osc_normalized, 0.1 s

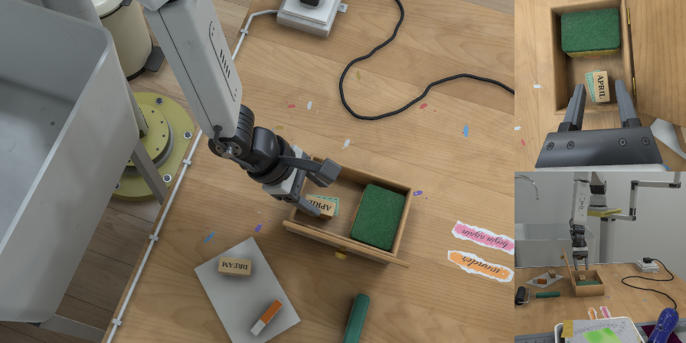R 592 233 826, 46 49 -74, 73 -69 0, 37. Camera 791 47 1600, -33 15 -93, 43 91 0

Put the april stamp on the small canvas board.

[0.001, 0.003, -0.001, 0.000, 0.000, 0.000, -0.09]
